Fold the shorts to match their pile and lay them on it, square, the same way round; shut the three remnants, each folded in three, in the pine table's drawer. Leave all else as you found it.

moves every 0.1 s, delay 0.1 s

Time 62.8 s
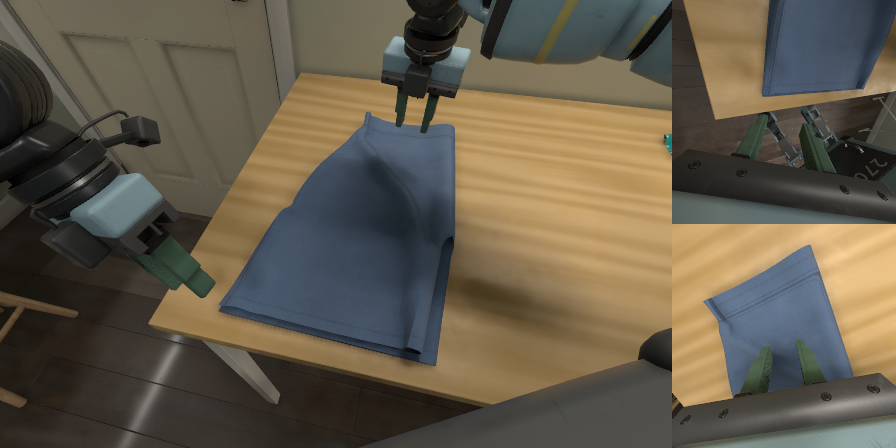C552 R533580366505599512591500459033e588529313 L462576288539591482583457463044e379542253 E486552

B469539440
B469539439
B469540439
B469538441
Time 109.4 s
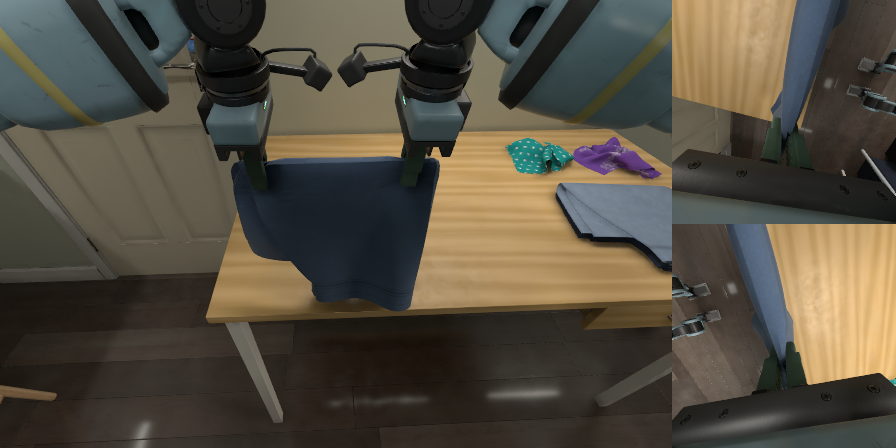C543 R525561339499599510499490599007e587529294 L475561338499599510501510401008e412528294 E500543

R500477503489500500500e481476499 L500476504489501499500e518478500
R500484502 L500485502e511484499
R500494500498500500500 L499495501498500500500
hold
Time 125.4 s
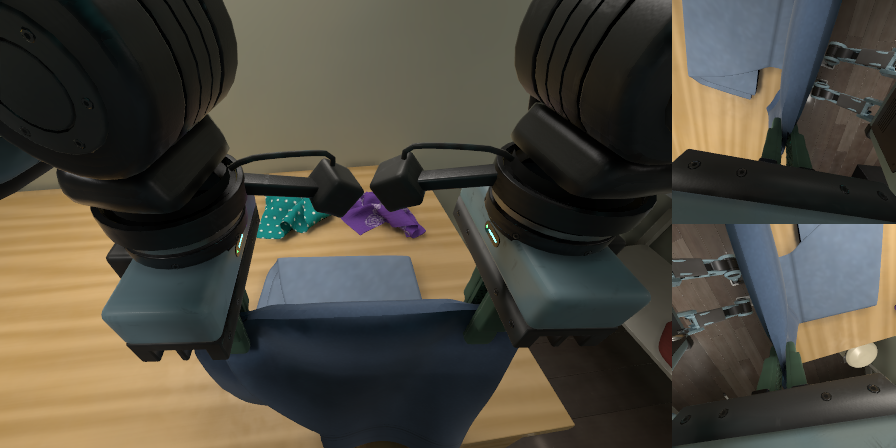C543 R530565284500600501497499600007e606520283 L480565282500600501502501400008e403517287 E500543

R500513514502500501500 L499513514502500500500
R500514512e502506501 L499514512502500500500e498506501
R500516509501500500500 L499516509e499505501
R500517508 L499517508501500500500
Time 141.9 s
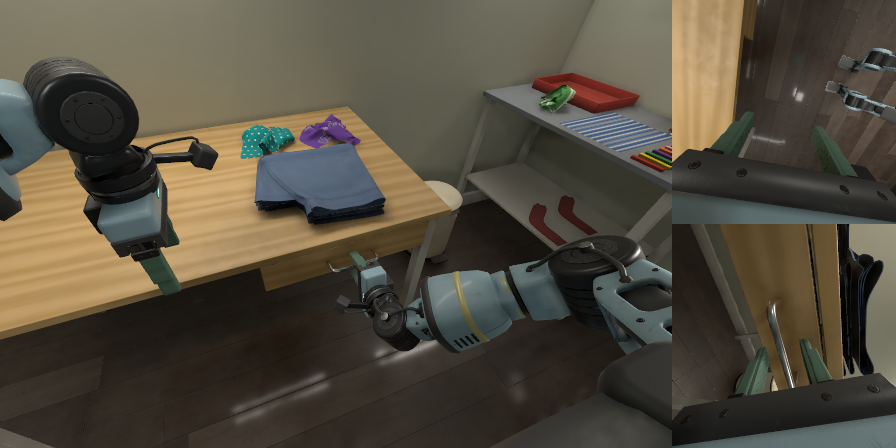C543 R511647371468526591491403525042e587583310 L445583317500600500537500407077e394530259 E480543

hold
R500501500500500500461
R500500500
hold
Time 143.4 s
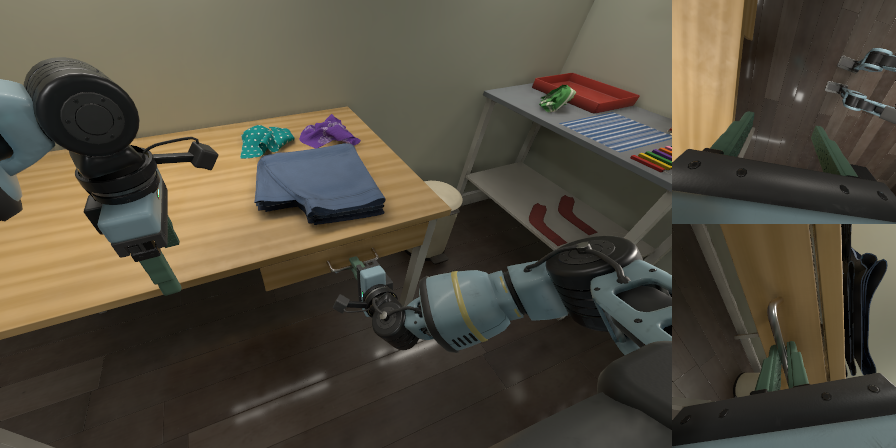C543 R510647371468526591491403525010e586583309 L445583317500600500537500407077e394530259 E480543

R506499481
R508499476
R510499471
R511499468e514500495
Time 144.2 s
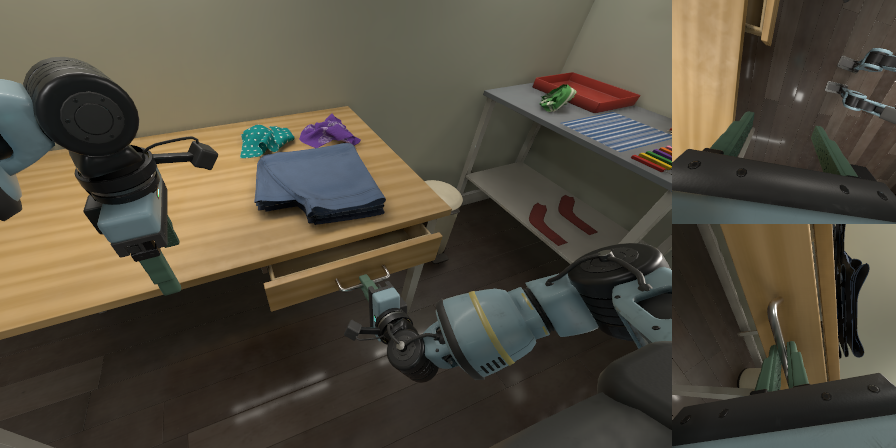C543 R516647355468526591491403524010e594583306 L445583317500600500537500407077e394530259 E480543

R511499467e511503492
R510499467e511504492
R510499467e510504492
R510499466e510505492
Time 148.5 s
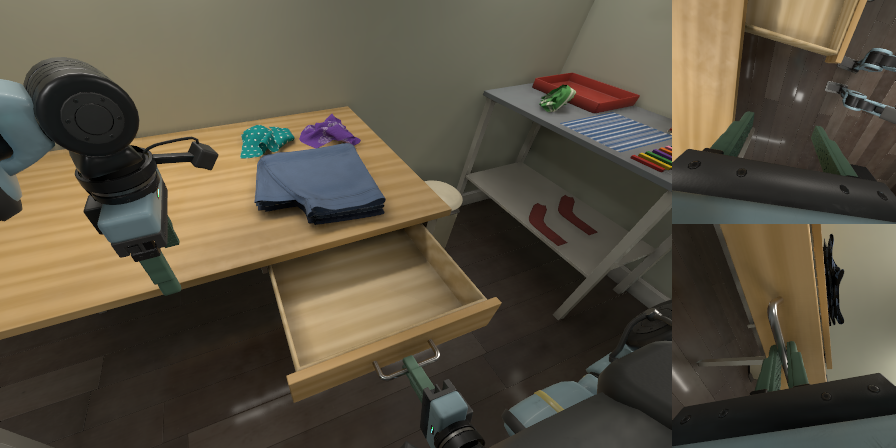C543 R533647310468525591491403524010e609592291 L445583317500600500537500407077e394530259 E480543

R509500476
R508500478
R505500487499499500500e506502493
hold
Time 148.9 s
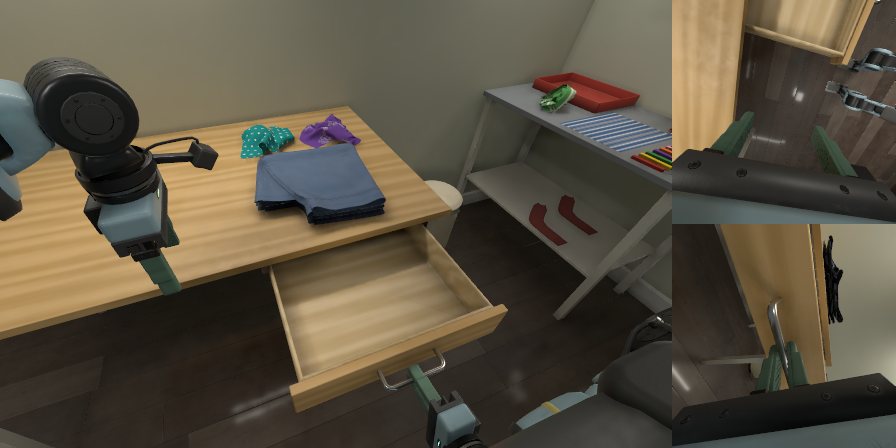C543 R535647306468525591491403524010e610593289 L445583317500600500537500407077e394530259 E480543

hold
R506500483
R509500476
R508500478e508504488
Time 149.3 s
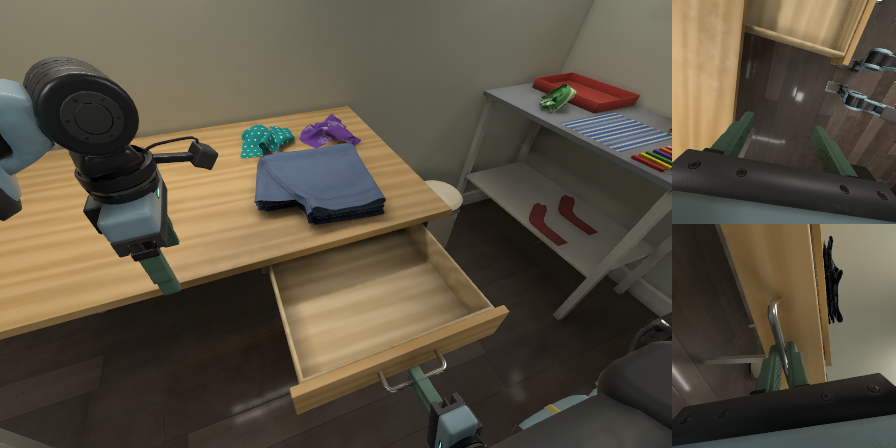C543 R536647304468525591491403524010e611594288 L445583317500600500537500407077e394530259 E480543

hold
hold
hold
R502500496
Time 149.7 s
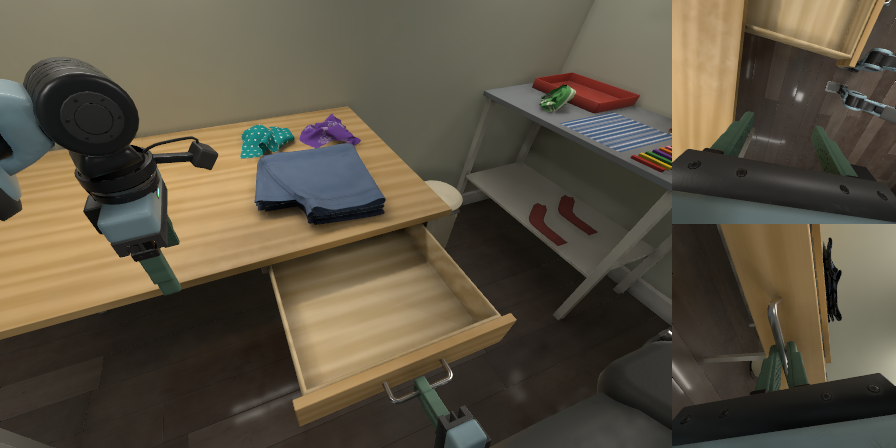C543 R537647301468525591491403524010e612595286 L445583317500600500537500407077e394530259 E480543

R500499499499499500529
R500499500
hold
hold
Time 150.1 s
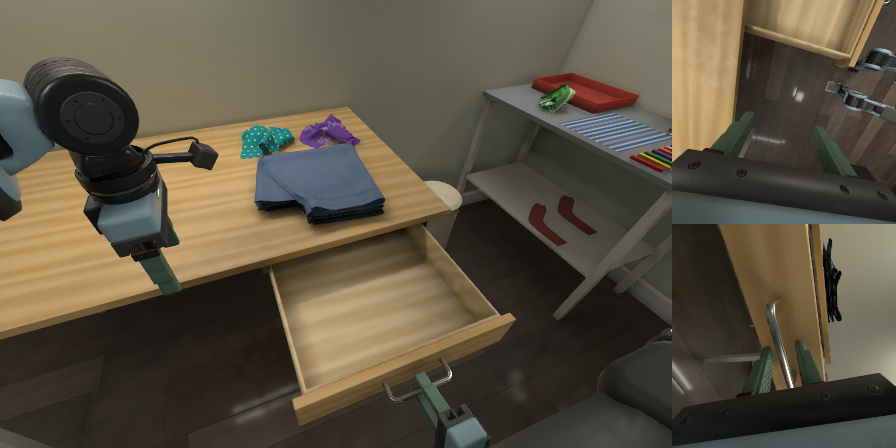C543 R537646301467526591491403524039e612594286 L445583317500600500537500407077e394530259 E480543

hold
hold
R501500497
R505497488
R509494480500499500500e512501486
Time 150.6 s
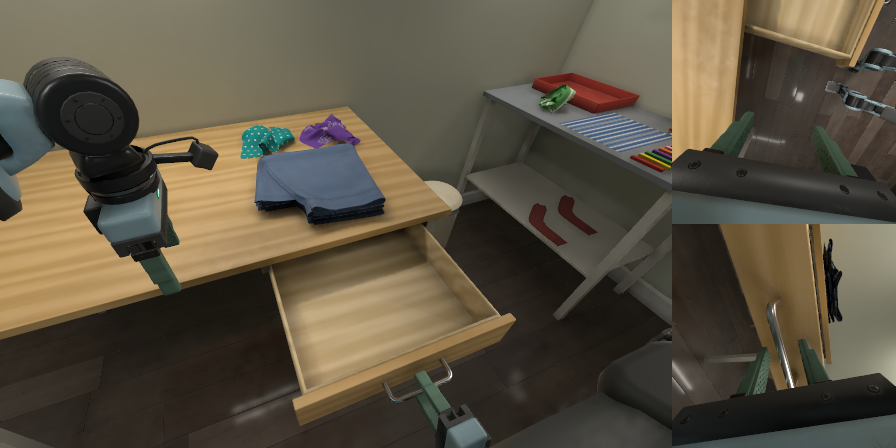C543 R537646301467526591491403524039e613594286 L445583317500600500537500407077e394530259 E480543

R513495486499493500500e522487488
R516498497499486499503
R518499503498483498500
R518500502497482498500
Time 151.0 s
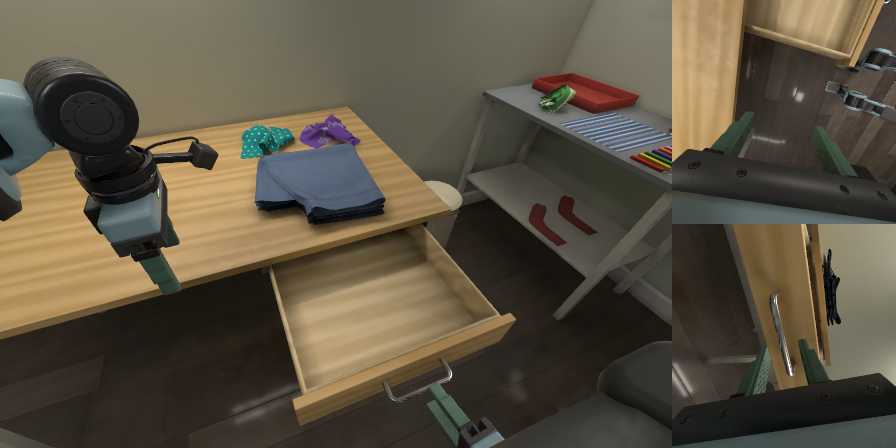C543 R542645296458527587488404524041e621589282 L445583318500600500537500407077e394530259 E480543

R518499501497482499500
R519499502498482499500e527460485
R519499502498482498500
R518498502497483497504
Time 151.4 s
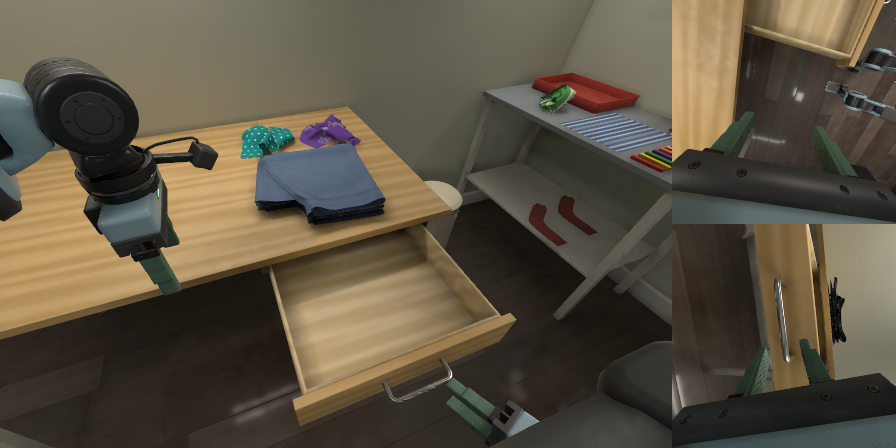C543 R550644297438531572480405524042e633571278 L445583318500600500537500407077e394530259 E480543

R513489505494488493500
R508478509491493489500
R504473510490496487500
R504474509490496487504
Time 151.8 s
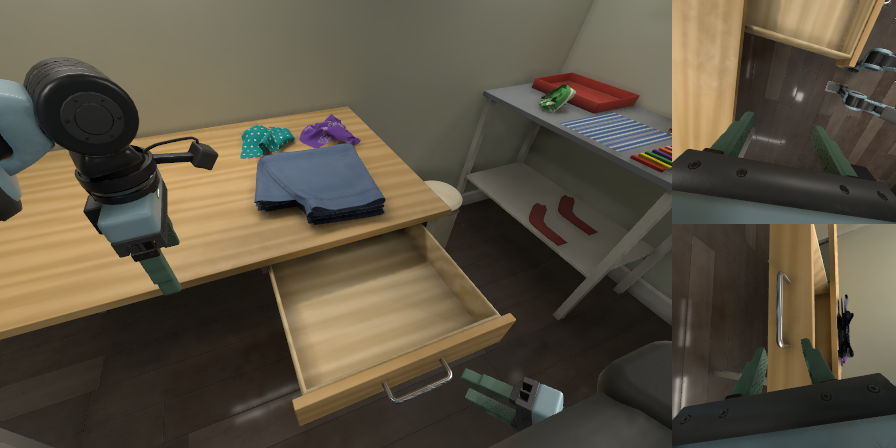C543 R556640299430543557466410527046e641554270 L445583317500600500537500407077e394530259 E480543

R503477507491497489500
R503482506493497492500
R502485505494498493500
R502486506494498493500
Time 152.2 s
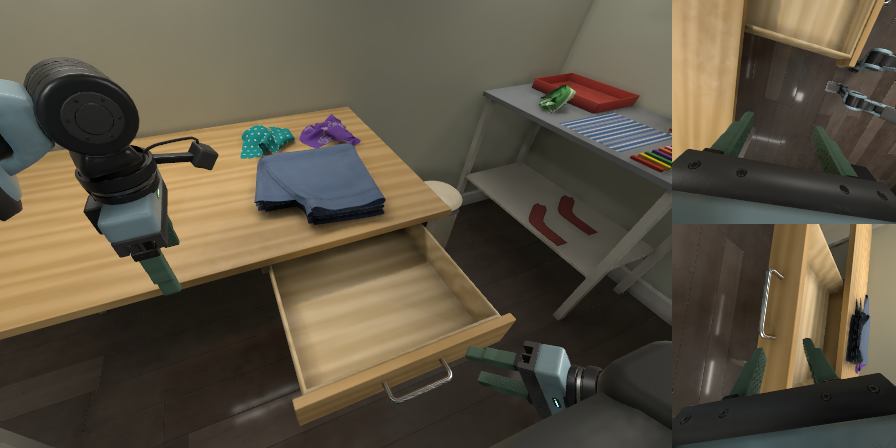C543 R557630302436561547451420535050e645542260 L445583318500600500537500407077e394530259 E480543

R496489511495500494500
R489493518496503496500
R485495521496505496500
R484494522497505495500
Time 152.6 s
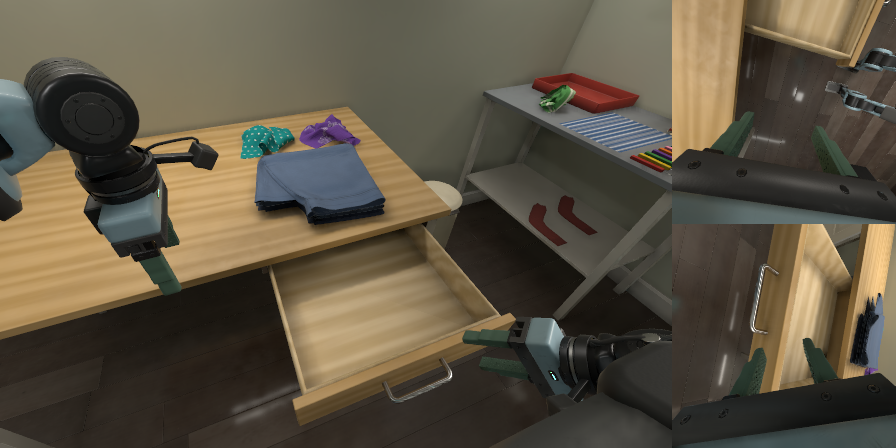C543 R555625308442570542445428542050e643538266 L445583318500600500537500407077e394530259 E480543

R483493524496505495500
R482493526496505495500
R480493529495506495500
R478491533494507493500
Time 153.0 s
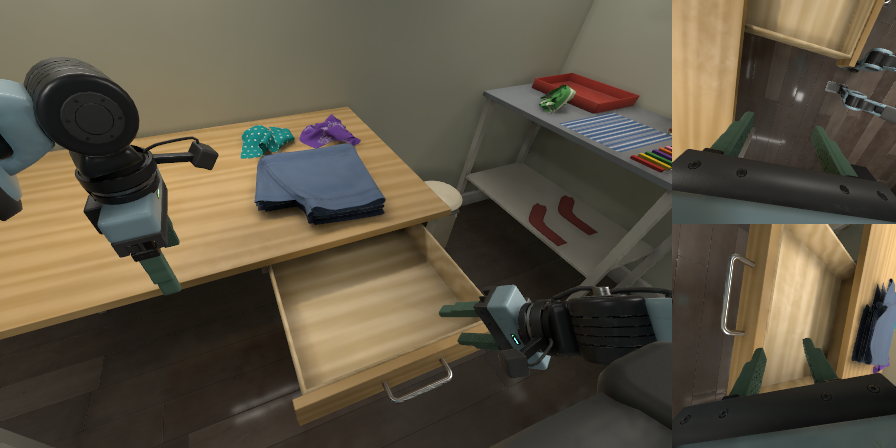C543 R548622317450575542443434549050e641545271 L445583318500600500537500407077e394530259 E480543

R475488531492509493500
R474484522491512493500
R473480515490514493500
R474478512490515494500
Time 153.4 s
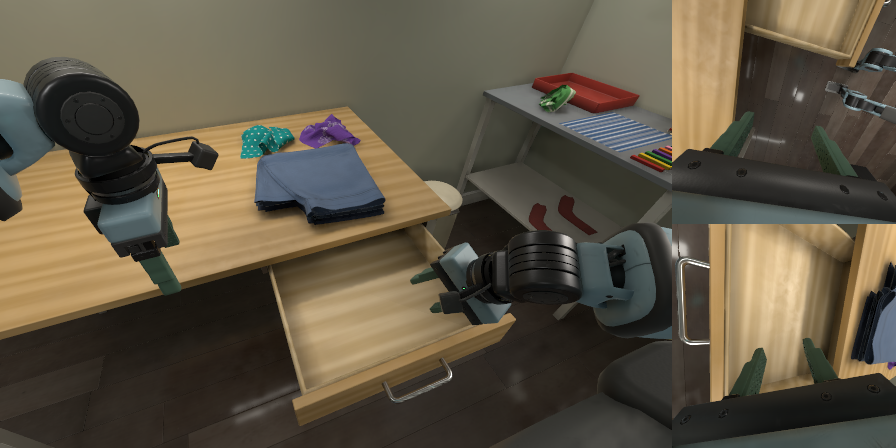C543 R538617329463584539444446563050e631568283 L445583317500600500537500407077e394530259 E480543

R474478512490515494500
R475479512490515493500
R475479511490515493500
R475478511490514493500e448494534
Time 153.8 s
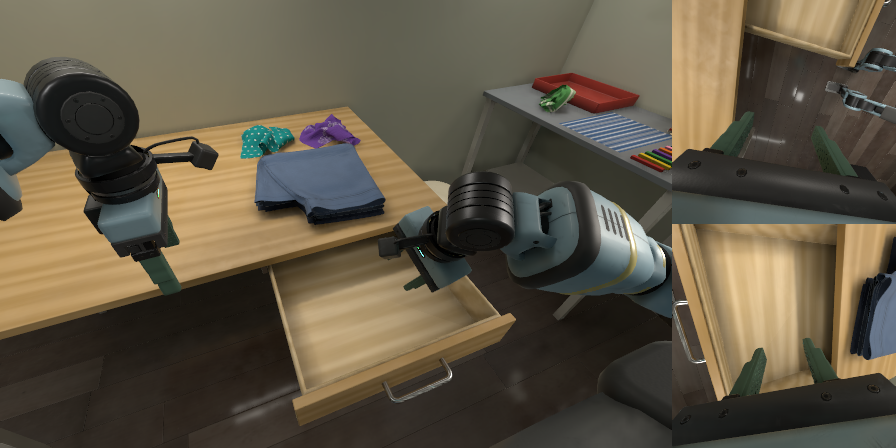C543 R527608335479592532456462581050e610579299 L445583317500600500537500407077e394530259 E480543

R479482509492511494500e461484528
R489490505496506497500
hold
hold
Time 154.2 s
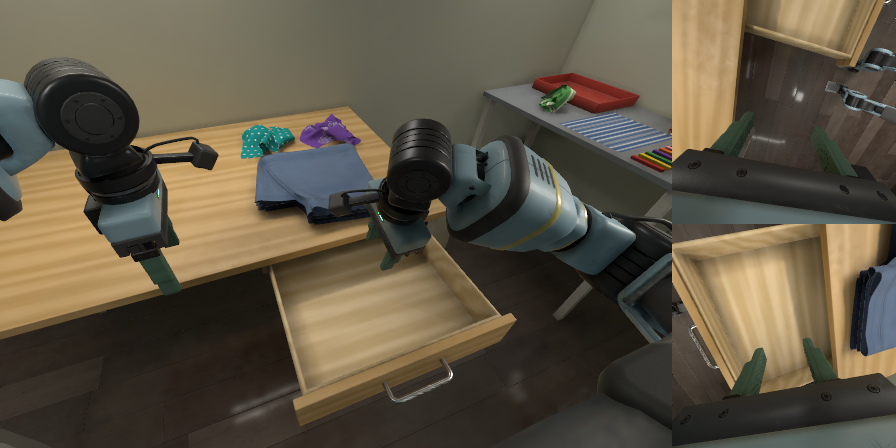C543 R518600338491597524467475591050e594575310 L445583317500600500537500407077e394530259 E480543

hold
hold
hold
R500501500
hold
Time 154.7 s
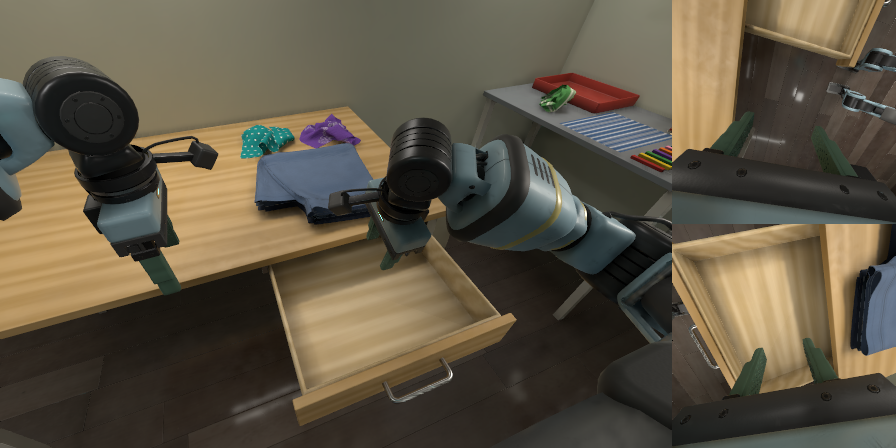C543 R518601338490597524467474591050e594575310 L445583317500600500537500407077e394530259 E480543

hold
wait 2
B501503500
B501507500
B501511500
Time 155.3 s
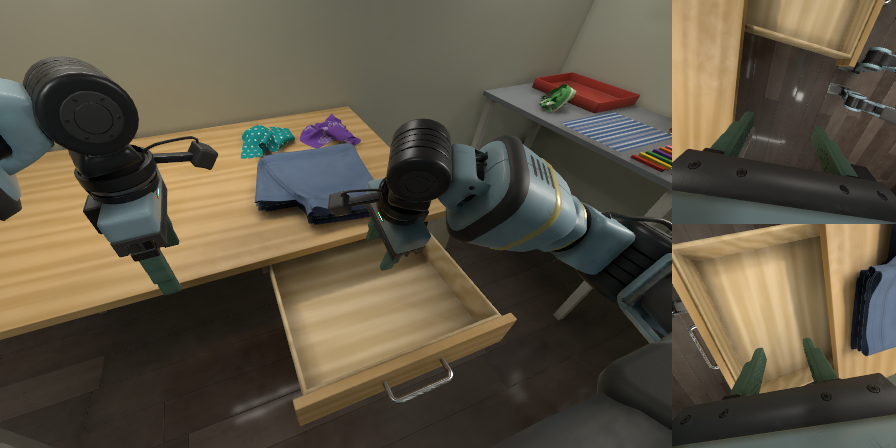C543 R518601338490597524467474591050e594576310 L445583317500600500537500407077e394530259 E480543

B501515500
B502519500
B502522500
B503525500
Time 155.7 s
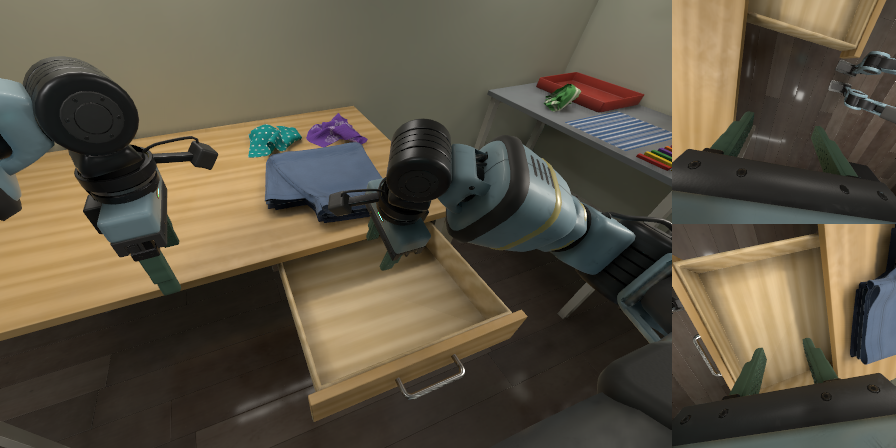C543 R518601338490597524467474591050e595576311 L445583317500600500537500407077e395530259 E480543

B503528500
B503531500
B503534500
B503535500
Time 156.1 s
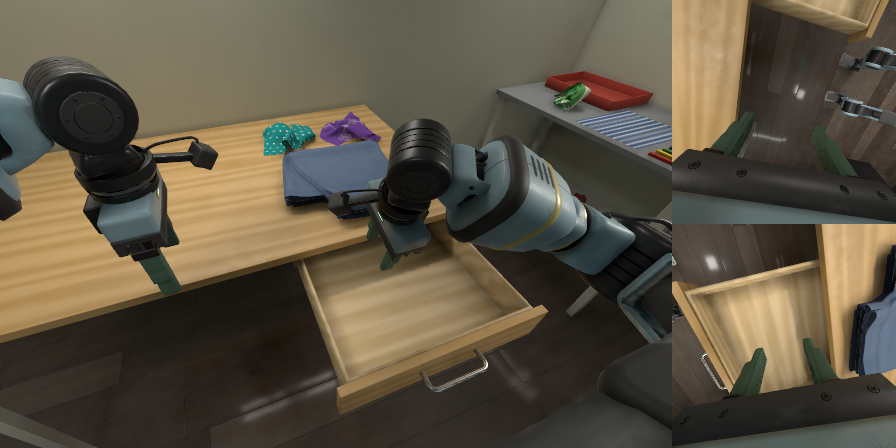C543 R518601338490597524467474591050e596576311 L445583317500600500537500407077e396530259 E480543

B503536500
B503538500
B504539500
B504539500
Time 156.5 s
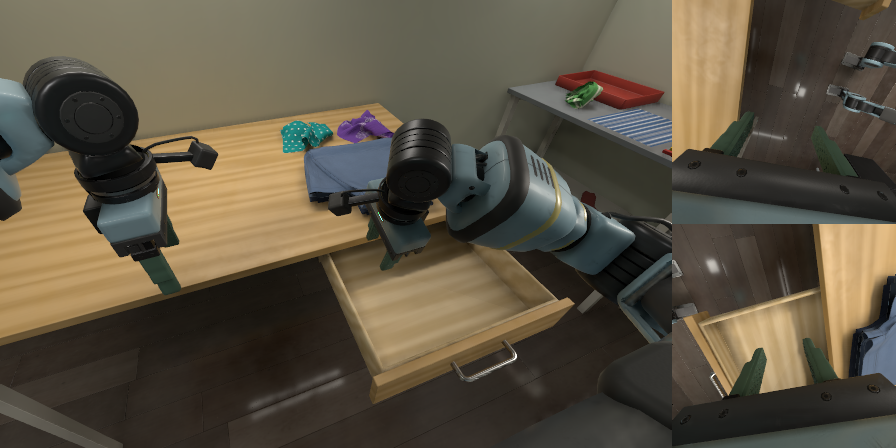C543 R518601338490597524467474591050e596576311 L445583317500600500537500407077e396530260 E480543

B504539500
B503538500
B503538500
B503537500
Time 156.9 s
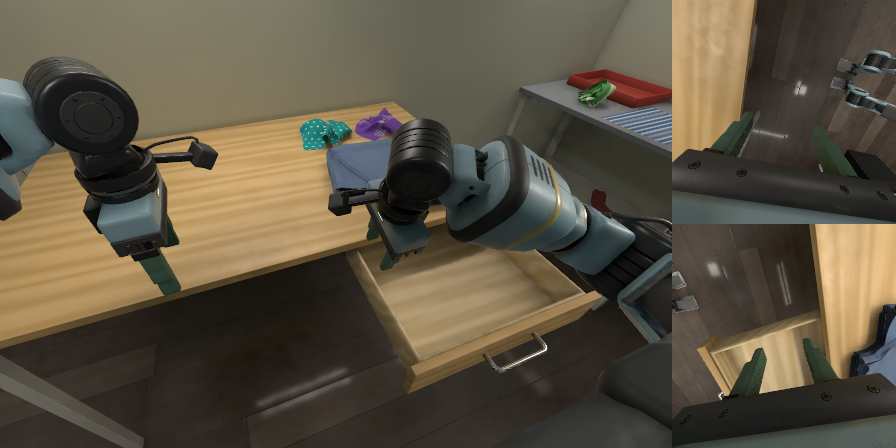C543 R518601338490597524467474591050e596576311 L445583317500600500537500407077e396530260 E480543

B503535500
B503533500
B503530500
B503528500
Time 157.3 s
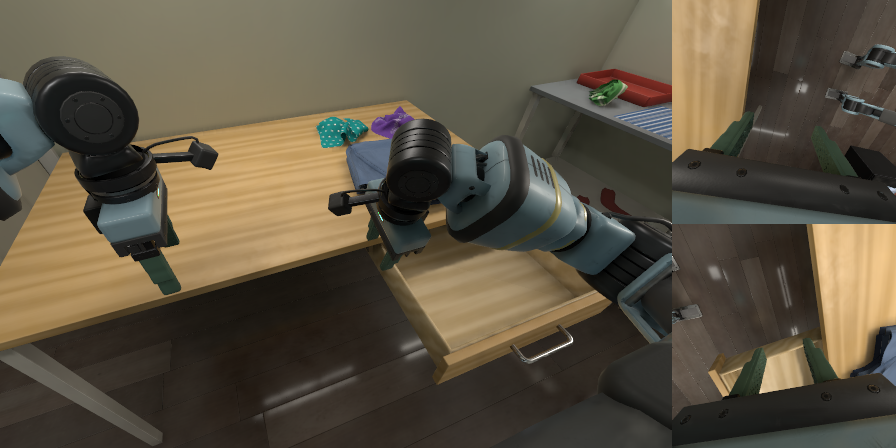C543 R518601338490597524467474591050e596576311 L445583317500600500537500407077e396530259 E480543

B503525500
B502522500
B501518500
B501514500
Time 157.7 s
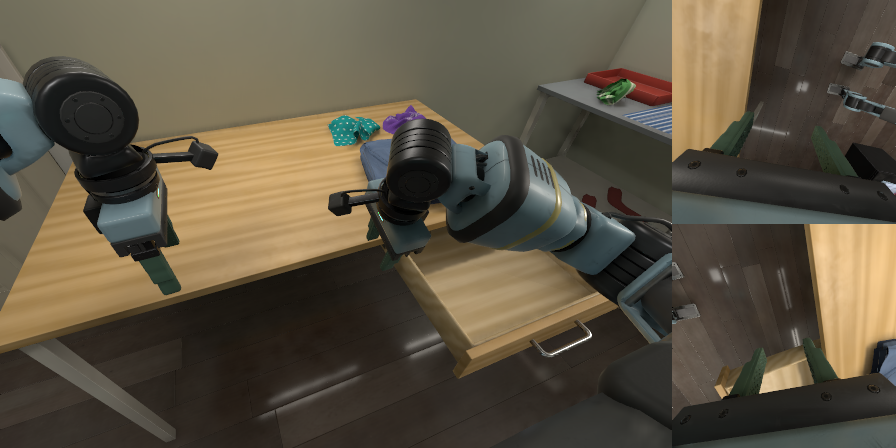C543 R519601338491597524467474591050e595576311 L445583317500600500537500407077e395530259 E480543

B501510500
B501507500
hold
B504501500
